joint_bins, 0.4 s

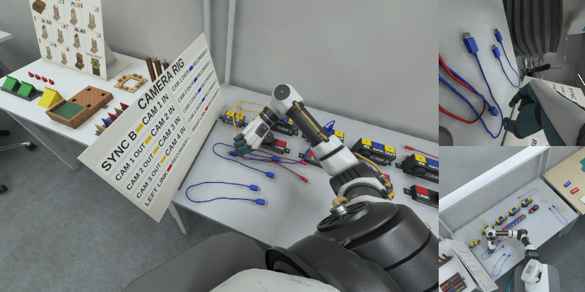R joints 14 49 97 102 -98 -130, 419 -317 840, 45 43 -78, -68 73 0, 12, tips 15 27 124, 15 66 125, 6 43 75, -10 40 66, -22 39 60. Torso joints 311. Base. Head -29 50. Camera 88 -42 1403, 52 -31 -80, -48 -88 3

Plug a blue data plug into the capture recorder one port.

114 129 110 151 152 74 10 128 131 128 128 125 128 128 128 127 128 128 128 128 128 128 128 128 128 128 128 128
